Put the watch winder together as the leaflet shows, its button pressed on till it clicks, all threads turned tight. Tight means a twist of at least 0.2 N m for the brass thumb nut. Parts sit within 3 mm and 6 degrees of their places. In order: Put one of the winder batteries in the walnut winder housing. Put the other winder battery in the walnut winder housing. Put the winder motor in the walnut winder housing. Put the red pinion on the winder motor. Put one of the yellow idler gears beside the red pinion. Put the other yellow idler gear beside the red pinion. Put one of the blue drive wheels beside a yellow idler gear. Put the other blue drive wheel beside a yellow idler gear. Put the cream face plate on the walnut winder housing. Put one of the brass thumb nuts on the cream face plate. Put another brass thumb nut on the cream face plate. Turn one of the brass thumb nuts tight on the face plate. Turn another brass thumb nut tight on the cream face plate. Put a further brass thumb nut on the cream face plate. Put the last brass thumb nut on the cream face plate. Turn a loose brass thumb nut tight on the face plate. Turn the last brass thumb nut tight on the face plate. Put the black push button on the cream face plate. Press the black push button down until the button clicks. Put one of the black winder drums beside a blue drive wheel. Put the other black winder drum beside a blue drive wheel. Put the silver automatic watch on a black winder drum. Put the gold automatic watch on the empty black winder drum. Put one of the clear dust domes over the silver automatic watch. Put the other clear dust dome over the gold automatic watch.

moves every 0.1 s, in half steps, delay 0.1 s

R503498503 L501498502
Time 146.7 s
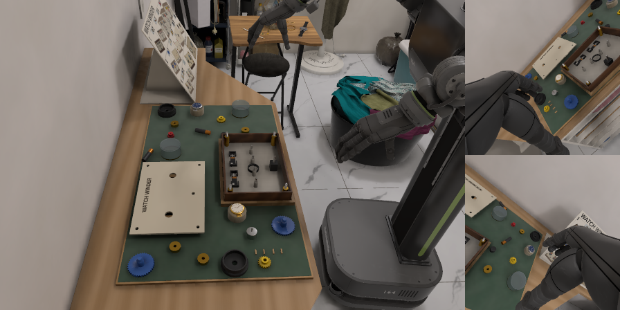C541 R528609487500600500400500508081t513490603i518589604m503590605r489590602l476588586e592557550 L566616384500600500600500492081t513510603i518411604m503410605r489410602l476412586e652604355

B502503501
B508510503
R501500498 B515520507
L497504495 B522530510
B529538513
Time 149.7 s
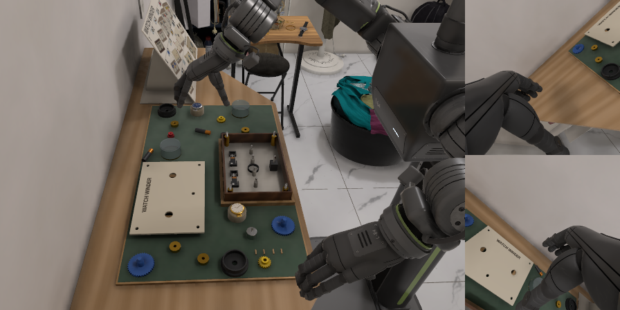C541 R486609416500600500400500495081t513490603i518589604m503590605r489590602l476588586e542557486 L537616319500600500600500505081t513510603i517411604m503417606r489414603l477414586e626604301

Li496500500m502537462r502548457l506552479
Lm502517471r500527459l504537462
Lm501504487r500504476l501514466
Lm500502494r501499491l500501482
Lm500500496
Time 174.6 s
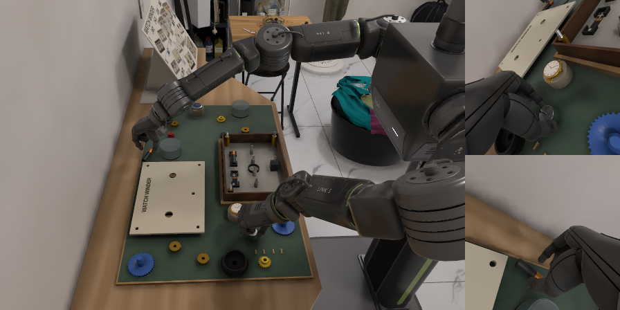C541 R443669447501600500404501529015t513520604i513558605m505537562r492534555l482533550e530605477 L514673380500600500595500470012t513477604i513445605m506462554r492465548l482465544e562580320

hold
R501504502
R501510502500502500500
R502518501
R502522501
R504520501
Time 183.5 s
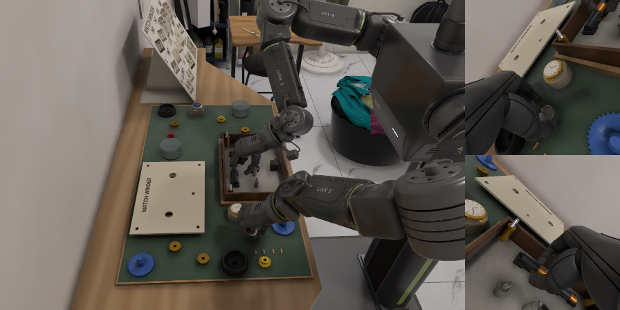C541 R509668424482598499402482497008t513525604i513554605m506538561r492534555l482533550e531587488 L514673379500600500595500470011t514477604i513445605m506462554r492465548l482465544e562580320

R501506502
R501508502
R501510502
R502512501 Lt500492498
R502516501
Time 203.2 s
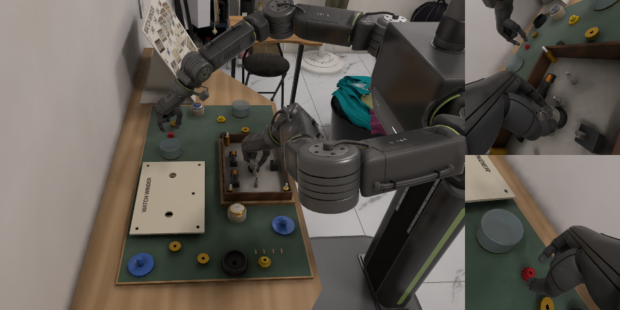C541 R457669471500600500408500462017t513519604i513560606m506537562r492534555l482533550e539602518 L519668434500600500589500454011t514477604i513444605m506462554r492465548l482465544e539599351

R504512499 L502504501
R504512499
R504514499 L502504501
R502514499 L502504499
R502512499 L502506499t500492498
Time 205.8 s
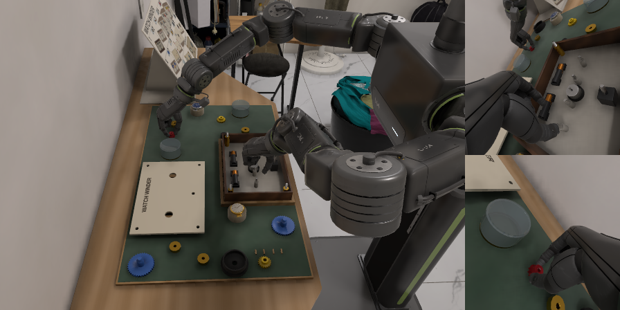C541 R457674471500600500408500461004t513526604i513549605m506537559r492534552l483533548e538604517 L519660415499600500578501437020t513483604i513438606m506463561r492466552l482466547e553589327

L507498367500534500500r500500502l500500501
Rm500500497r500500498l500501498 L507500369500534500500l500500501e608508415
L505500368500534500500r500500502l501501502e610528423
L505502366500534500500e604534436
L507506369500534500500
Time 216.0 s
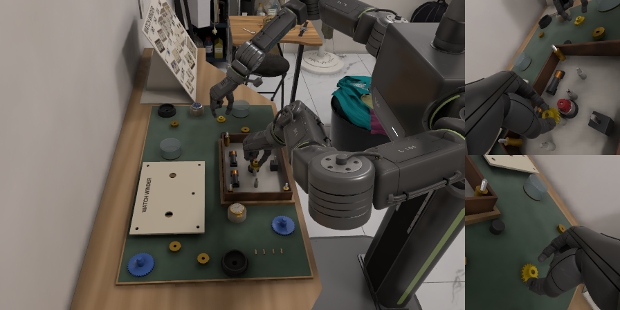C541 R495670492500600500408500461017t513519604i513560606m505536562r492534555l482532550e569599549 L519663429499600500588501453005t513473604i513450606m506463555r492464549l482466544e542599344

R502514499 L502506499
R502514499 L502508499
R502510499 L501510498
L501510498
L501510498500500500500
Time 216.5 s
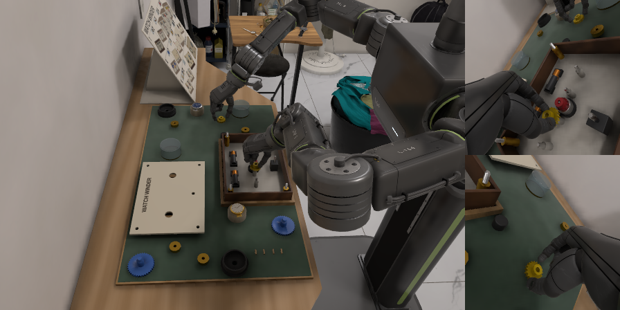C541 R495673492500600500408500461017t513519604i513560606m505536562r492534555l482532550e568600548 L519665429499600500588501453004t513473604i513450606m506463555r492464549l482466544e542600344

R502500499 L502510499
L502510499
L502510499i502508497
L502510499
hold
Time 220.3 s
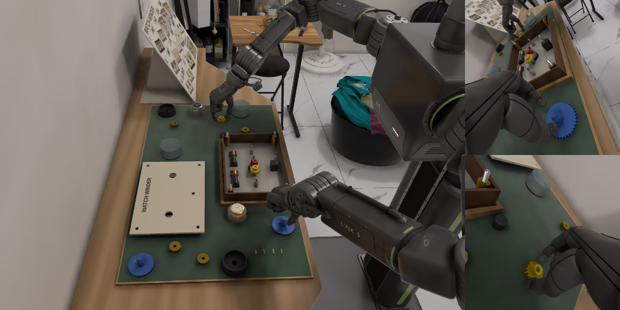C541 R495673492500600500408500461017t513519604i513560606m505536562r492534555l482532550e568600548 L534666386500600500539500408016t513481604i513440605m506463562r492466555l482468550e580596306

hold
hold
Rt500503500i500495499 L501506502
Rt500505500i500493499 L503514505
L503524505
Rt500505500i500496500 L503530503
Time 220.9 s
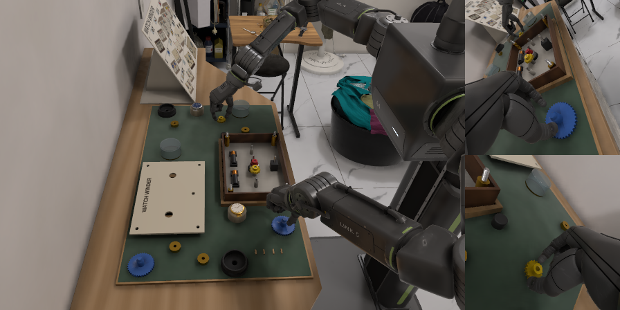C541 R495673493500600500408500461011t513522604i513555605m505536562r492534555l482532550e568600548 L534668387500600500539500408016t513481604i513440605m506463562r492466555l482468550e579596307

Rt500504500i500496500 L502528501e494518500
Rt500504500 L502522499e496520501
Rt500505500i500496500 Le500514500
Rt500501500i500499500
Rt500505498i501495498m500500499r500500499
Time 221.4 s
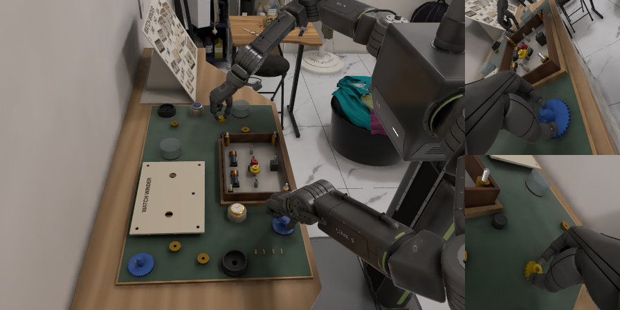C541 R495673493500600500408500461005t513526605i513551606m505536562r492534555l482532550e568600548 L534672387500600500538500408016t513481604i513440605m506463562r492466555l482468550e578599307

Rt500507497i501493497m500500497r500500497l500500498 L502500501
Rt500509498i501492498l501500498
Rt501508498m500500497
R502488499m500500497r500500498l501500498 Lt500496501i500506500
R502470499500498500500r500500498
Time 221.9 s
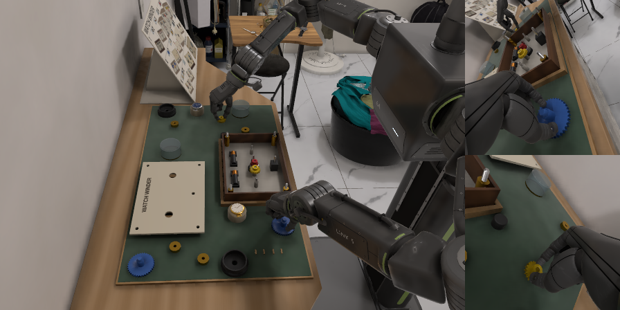C541 R495673493500600500408500461004t512527604i513551606m505537559r492534552l483533548e568600548 L534672387500600500539500408016t513481604i513440605m506463562r492466555l482468550e578600307

R509446484500496500500 Lt500496500i500506500
R519428462500494500500i501492497m500500497r499500498l500500498 Lt500495500i501506500
R532428432500492500500 Lt500495500i501506500
R544442405500490500500 Lt500495500i501506500
R554462386500490500500e458482473 Lt500498500i500502500
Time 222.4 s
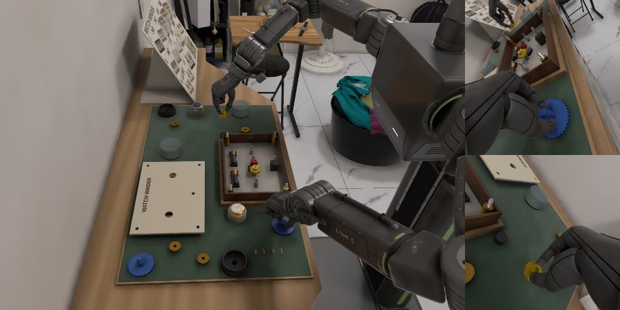C541 R498662486500600500409500458003t513527604i513550605m505537555r492533549l482533545e568597548 L534672387500600500539500408006t513474605i513449606m506463562r492466555l482468550e578600307

R556480377500490500500e444486463 Lt501495498i501506498l501500499
R559492374498490499500e435494452 Lt501491497i501509496m500500497r500500498l501500498
R560498372498488499500e427498442 Li501508497
R559502374498488499500e424504432 Lt500490498i501509498r500500497l501500498
R556506379500490500500e423504428 Lm500500497l501500498
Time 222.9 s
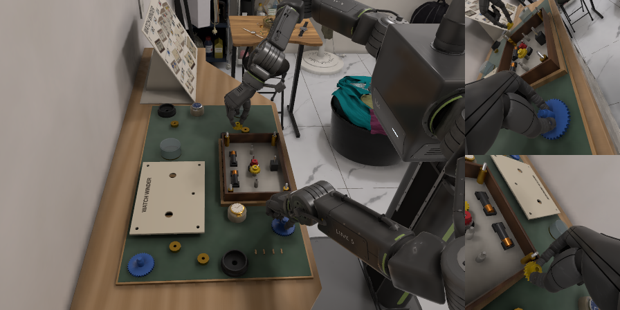C541 R509659460500600500413500451003t513527604i513550605m505537555r491533549l482533545e554595538 L534672387500600500539500408004t513474604i513451605m506463559r492466553l483468549e578600307

R549512395500492500500e432512426 Li502509497r500500498l500500498
R540518420498492501500e450516442 Lm500500497r500500498l500500498
R528518448
R516514473 Lt502491497i501509497m500500498r499499498l500499498
R507506492
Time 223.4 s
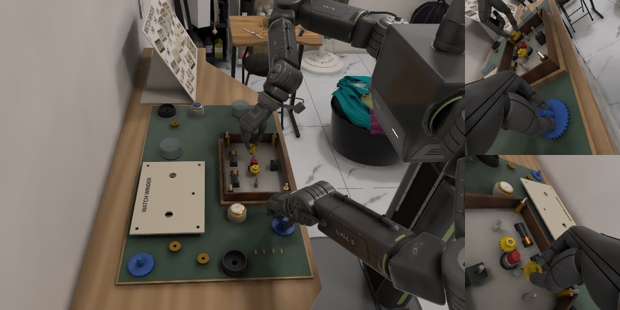C541 R518662441500600500415500447003t513527604i513550605m505537555r491533549l482533545e544598527 L534672387500600500539500408004t512473605i514451606m506463556r492467550l483467546e578600307

hold
hold
hold
Lm500500499r500499499l500499499
R501500502
hold
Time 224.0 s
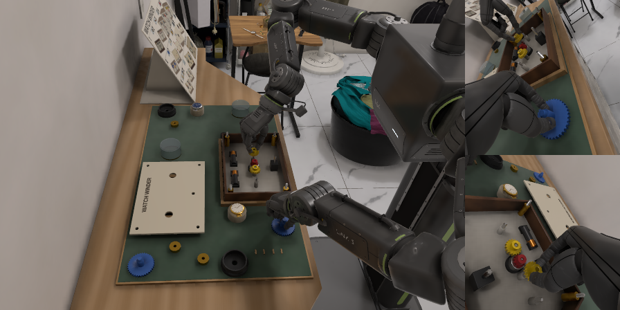C541 R518662441500600500416499446003t513527604i513550605m505537555r491533549l482533545e544598527 L534673387500600500539500408004t513473605i514451606m506463554r492465548l482466544e578600307

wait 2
R502502501
R502504501
R502508501
R502510501
R502510501
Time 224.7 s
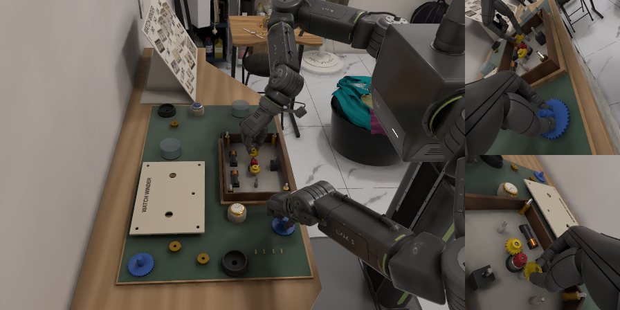C541 R518663441500600500416499446003t513527604i513550605m505537555r491533549l482533545e544599527 L534673387500600500539500408004t513473605i514451606m506463554r492465548l482466544e578600307

R502510501
R502510501
R502510501
R504512501
R503512503
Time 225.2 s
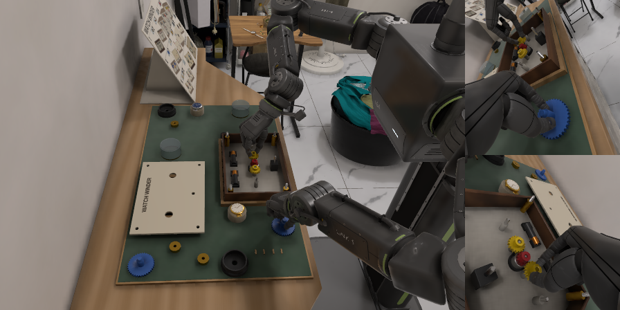C541 R518666441500600500416499446003t513527604i513550605m505537555r491533549l482533545e544601526 L534673387500600500539500408004t513473605i514451606m506463554r492465548l482466544e578600307

R501512502
R501508502
hold
R502498501
hold
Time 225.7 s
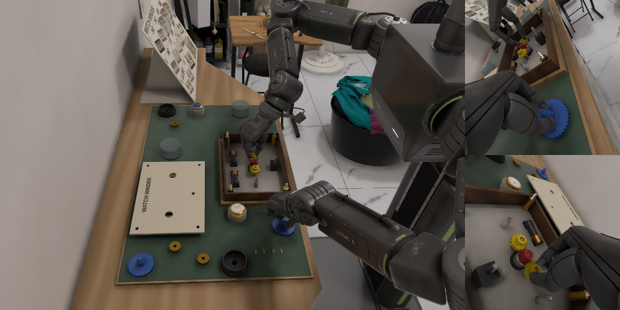C541 R518667441499600499416499446003t513528604i513550605m505537555r491533549l482533545e544602526 L534673387500600500539500408004t513473605i514451606m506463554r492465548l482466544e578600307

hold
hold
hold
hold
Rt501505499i501495499l500501500 L501478502500494500500
R501498502t500501500i500499500l500501500 L500456506500486500500
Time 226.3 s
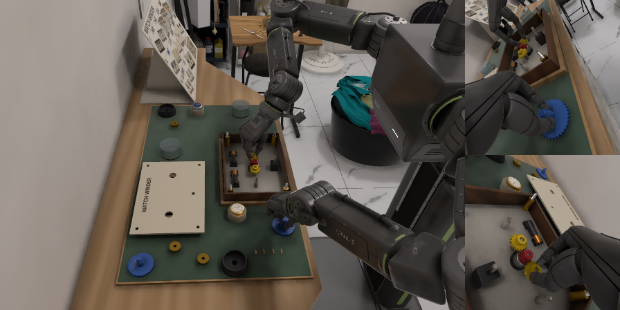C541 R518667441500600500416499446004t513527604i513550605m505537555r491533549l482533545e544602526 L534672387500600500539500408004t513473605i514451606m506463554r492465548l482466544e578600307

R501496502t500499500i500501500l500499500 L492434521500474500500
R501492502t500499500i500501500l500499500 L485428537500464500500
R502478501t500498500i500502500 L475438557500456500500
R499460502500502500500t500497500i499503500 L466454574500454500500
R494432507500504500500t500495500i499506500m500500502r500500502l501500501 L459472584499452502500
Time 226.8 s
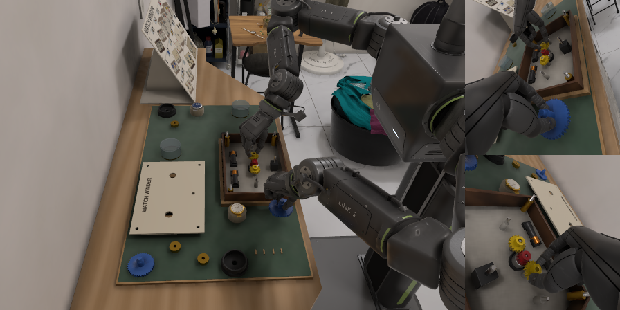C541 R518664441500600500416499447008t513525605i513553606m505537554r491533549l482532545e544600527 L530660395501600499561499420004t513473605i514451606m506463554r492465548l482466544e573596310

R482410513501506498500m500499503 L457486592501452502500e394498578
R458400530500508500500m500500506r500501504l500501503 L456496594501452502500
R435408544500510500500r500500503 L459504592501452502500t503491498
R412432558500512500500r500501503l500500502 L467514580501456502500
R399456569500512500500m500500502r500500502 L473522563501464502500
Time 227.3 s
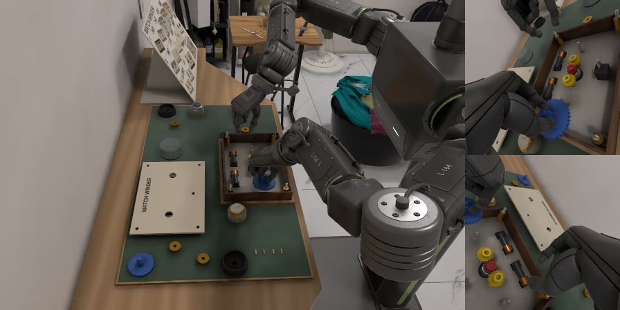C541 R508646447500600500412500452014t513521605i512558606m505536560r491534554l482533548e548590531 L521659413500600499584499445004t514473605i514451606m506463554r492465548l482466544e552598327

R391478575502512501500m500500502r500500502l501500501 L485518539501476502500
R389490574502512501500l501500501
R392500573502510501500l500500501e502500501 Lt500491497
R398508566499510502500l500500501 Le498496501
R417516555501508502500 L502500499
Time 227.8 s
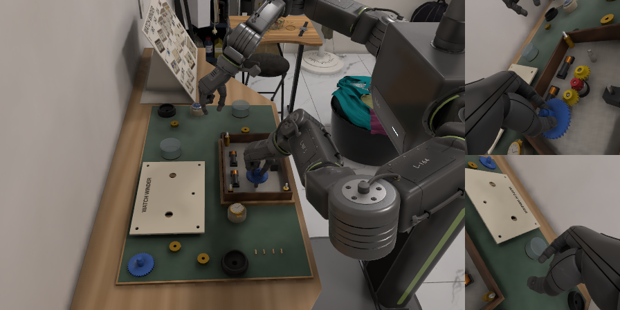C541 R485644463501600500409501459014t513521605i512558606m505536562r492534555l482533549e550590533 L519661418499600500589501454004t514473605i514451606m506463554r492465548l482466544e548601333

R441520539501508502500
R468518524
hold
hold
hold
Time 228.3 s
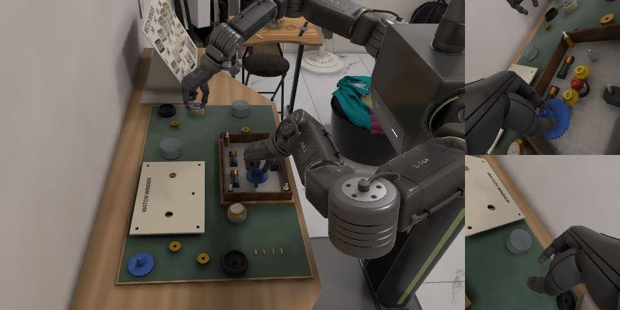C541 R477647468500600500408500462014t513521605i512558606m505536562r492534555l482533550e549591532 L519661418499600500589501454004t514473605i514451606m506463554r492465548l482466544e548600334

hold
Lt499491498
hold
R503498497
R504498495
hold
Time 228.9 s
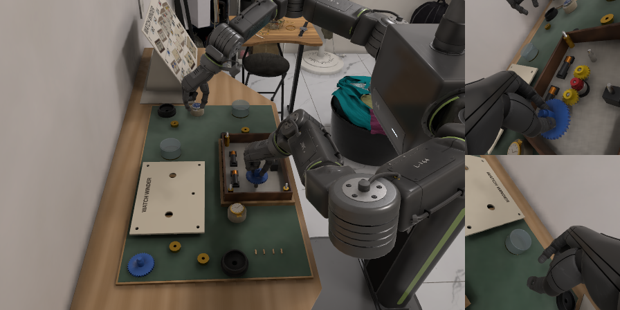C541 R477647468500600501408500462014t513521605i512558606m505536562r492534555l482533550e549591532 L519661418499600500589501454004t513473605i514451606m506463554r492465548l482466544e548600333

hold
hold
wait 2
L502502501
L502504501
L502508501
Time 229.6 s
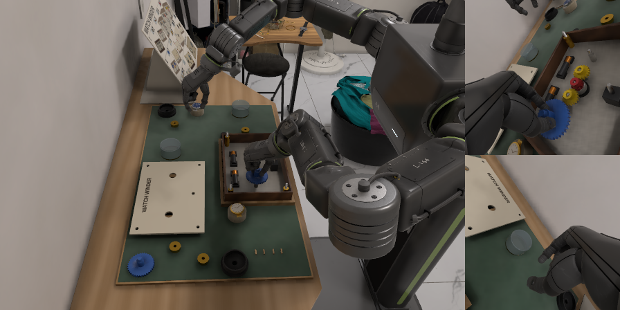C541 R477647467500600501408500462014t513521605i512558606m505536562r492534555l482533550e549591532 L519662418499600500589501454004t512473605i514451606m506463554r492465548l482466544e548600334

L502510501
L502510499
L502510499t502491497
L502510499
L502512501
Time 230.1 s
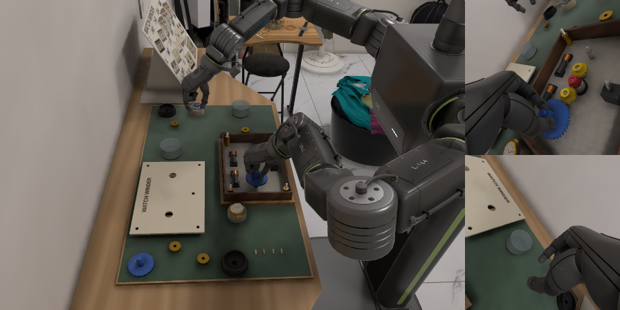C541 R477647467500600501408500462014t513521605i512558606m505536562r492534555l482533550e549591532 L519664418499600500589501454004t513473605i514451606m506463554r492465548l482466544e547602334

L502512501
L502512501
L502510499
L502508499
hold
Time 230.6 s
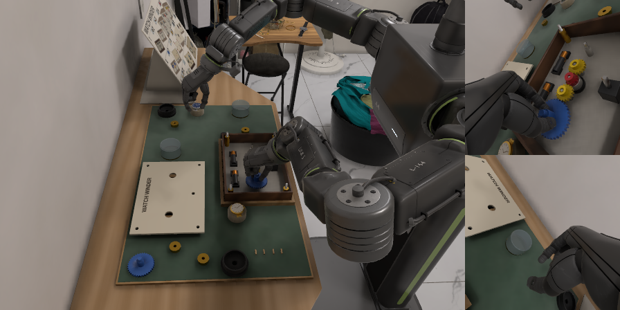C541 R477647467500600501408500462014t513521605i512558606m505536562r492534555l482533550e549591532 L519666419499600500589501454004t513473604i514451606m506463554r492465548l482466544e547604334

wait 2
Lt500496499i500504499
Lt500501500i500501500
L501498498i500499500
L501494498t500501500i500498500
L502478501t500502500i500498500
L499462498t500503500i500497500
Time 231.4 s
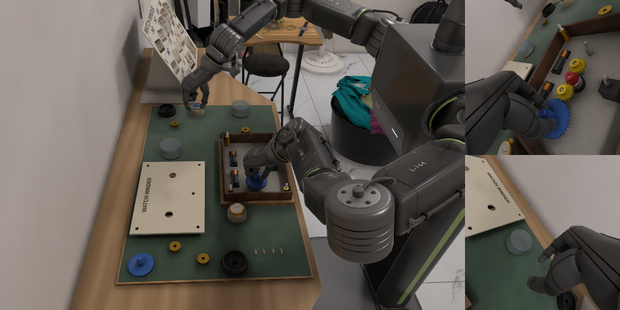C541 R477647467500600501408500462014t513521605i512558606m505536562r492534555l482533550e549591532 L519666418499600500589501454007t513475605i513448606m506463554r492465548l482466544e547603334

L481446480500498500500t500507500i500492500m500501502r500500502l500501502
L458440459500496500500t500505500m500500504r500500503l500501503
L433450435500494500500m499500505r500501503e529460463
L415468419500494500500m499500505r500500502
L403484410500494500500i499499499m500500504r500500502l500500501
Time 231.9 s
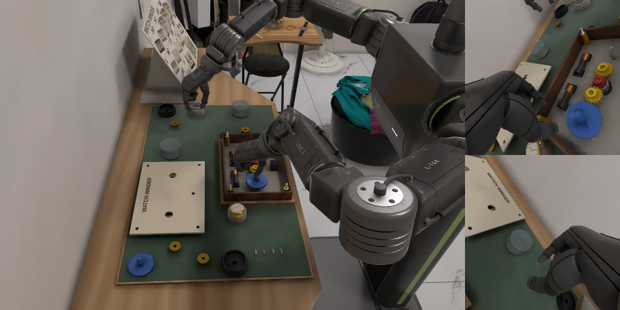C541 R477647468500600501408500462014t513521605i512558606m505536562r492534555l482533550e549591532 L509656410500600500590500457017t513481605i513440606m505464559r492466551l482467547e552596328

L401492405500492500500m500500502l500500501
L399496404500492500500m500500502r500500502l500500501
L399496404499492502500l501500501
L399498404499492502500r500500502l501500501
L399498404499492502500l500500501
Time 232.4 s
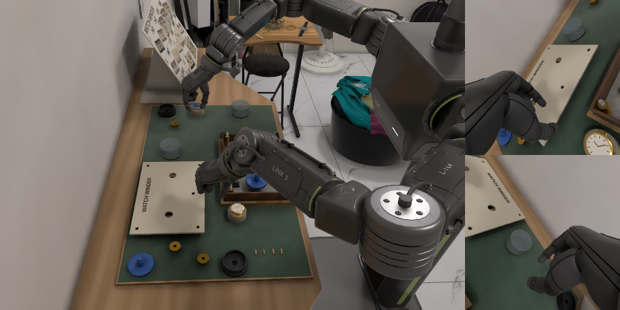C541 R477647467500600501408500462014t513521605i512558606m505536562r492534555l482533550e549591532 L487655390500600500592500461017t513481605i512440605m505464562r492465554l482467548e556596323

L401498405499492502500l500500501e493502508
L401498405499492502500r500501501l500500501e482504520
L401502405499492502500i500501500
R502498501 L400508407499492502500
L407524413499492502500
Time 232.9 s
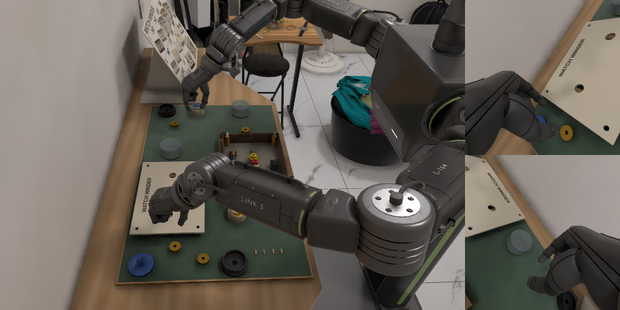C541 R477647467500600501408500462014t513521605i512558606m505536562r492534555l482533550e549592532 L466656370500600500594500466017t513481605i513440605m505464562r492466555l482467549e553598327

L418540424499494502500
L443552446499494502500
L468554468
L487540486
hold
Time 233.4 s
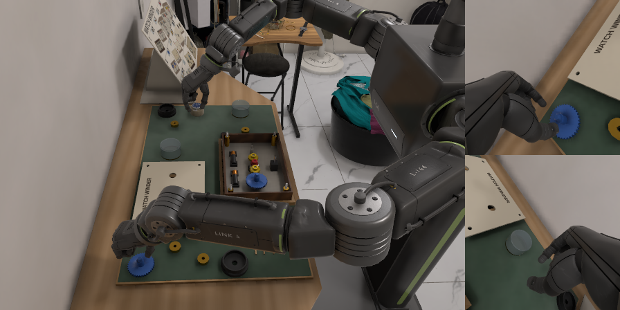C541 R477647467500600501408500462014t513521605i512558606m505536562r492534555l482533550e549592532 L454665359500600500595500470017t513481605i513440605m505464562r492466556l482467549e547606334

L502508501
hold
hold
hold
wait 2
L504496501
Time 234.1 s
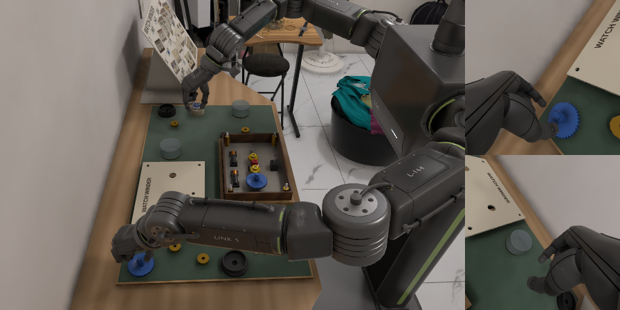C541 R477647467500600501408500462014t513521605i512558606m505536562r492534555l482533550e549592532 L453666359500600500595500470017t513481605i513440605m505464562r492466556l482467549e547607335

hold
hold
L504498501
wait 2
L503506503
L505514506
L505526506
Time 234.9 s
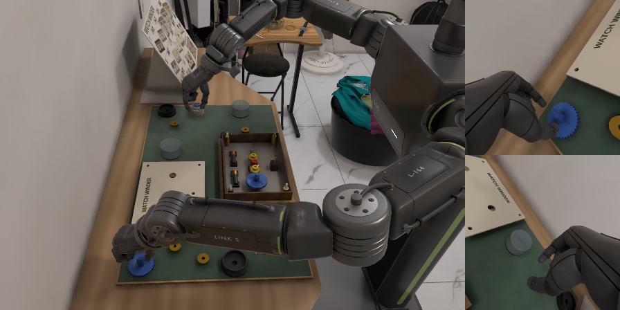C541 R477647467500600501408500462014t513521605i512558606m505536562r492534555l482533550e549592532 L454667359500600500595500470017t513481605i513440605m505464562r492466556l482467549e547607335

L503532503
L501530502
L501522502
L504512501
hold
